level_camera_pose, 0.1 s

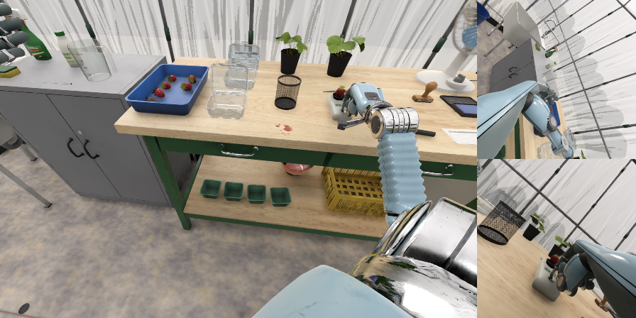R 358 360 594, 7 90 43, 12 -44 89, 0, tips 24 81 83, 19 91 128, 7 68 82, -9 63 72, -22 61 63. L -315 46 324, 70 -13 70, 63 -35 -69, 108, tips 16 -23 126, 25 -155 127, 7 -155 127, -11 -156 122, -28 -156 103. Camera 559, 0 71 70, 100 0 0
R590590398507590543512456589000t500500500i500500500m500500500r500500500l500500500 L421511331570487570563465431108t500500500i500500500m500500500r500500500l500500500

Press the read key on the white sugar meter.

R590585399507590543512456589000t499500500i499498500m500501500
